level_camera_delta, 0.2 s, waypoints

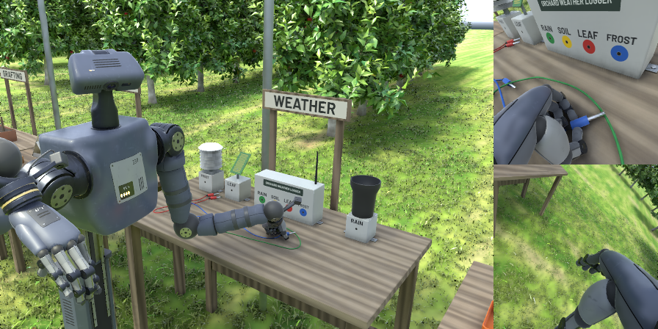R -294 408 610, 0 100 0, 89 0 -46, 96, tips 15 -12 123, 21 106 124, 4 106 125, -13 107 122, -28 104 102. L 150 811 1507, 39 91 14, 34 0 -94, 4, tips 18 -32 106, 18 -58 108, 6 -44 74, -10 -40 66, -21 -39 60. Base. Camera 807, 0 32 95, 100 0 0

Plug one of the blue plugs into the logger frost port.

R501500500t500500500 L500502500500500500496t500497498i501504498m500500498r500499498l500500498 B500500500
